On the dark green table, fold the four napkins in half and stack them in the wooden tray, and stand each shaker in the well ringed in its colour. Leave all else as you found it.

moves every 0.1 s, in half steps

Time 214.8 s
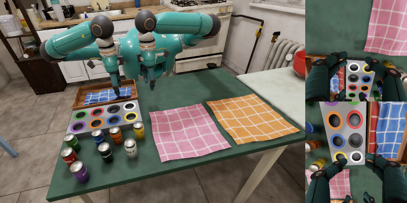C538 R452585389500600500478500598042t500470645i512529647m488529646e386552415 L485585396500600501522501402042t500530646i512471647m488471647e550542431

hold
hold
hold
hold
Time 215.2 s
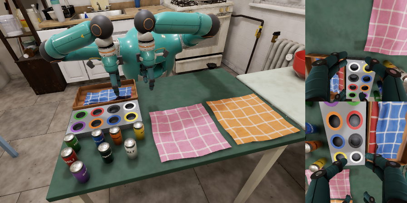C538 R452585389500600500478500598042t500470645i512529647m488529646e386552415 L485585396500600501522500402042t500530646i512471647m488471647e550542431

hold
R509500497t500493500i500507500m500507500 L509500497t500506500i500494500m500494500
R519500494t500484500i500516500m500515500 L521500492t500515500i500485500m500486500
R525500489t500478500i500522500m500522500 L529502489t500522500i500478500m500478500
R527502488m500517500 L532502487
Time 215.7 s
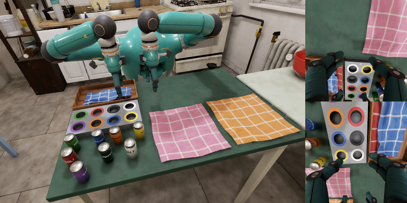C538 R454585388500600500478500598062t500459645i512539647m488539647e389552413 L488585395500600500522500402060t500539646i512462647m488462647e553542431

R532502487t500491500 L537502485
R534502486e529490489 L541504484m500496499
R535502482e530480493 L545504483
R538502481 L546504482
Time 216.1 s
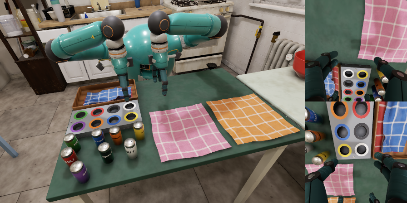C538 R462585384500600500478500598088t500447646i512552647m488552647e396550410 L498586391500600501522501402087t500553646i512449647m488448647e559544432

R541504478 L549506480
R542506476 L551508479
R540508473 L552508477
R540508473 L552510477498502499500
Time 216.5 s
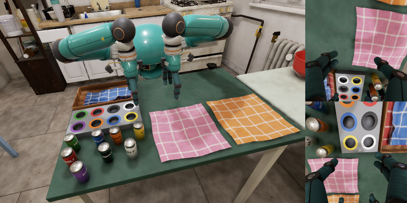C538 R471586379500600501478499598088t500447646i512552647m488552647e405550406 L509588386500600501522501402088t500553646i512448647m488448646e565546433

R541508471498502499500 L550512476
R540508469 L551512475
R538510466 L551512475
R539514464e549498491 L548514476
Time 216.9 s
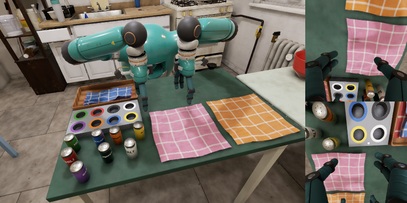C538 R480588372500600500479500598088t500447646i512552647m488552647e415551403 L520590381500600500521500402088t500553646i512448647m488448646e571548434

R540518463 L548516476
R537520464 L546518475
R532526466 L544524476
R525526470 L540526475
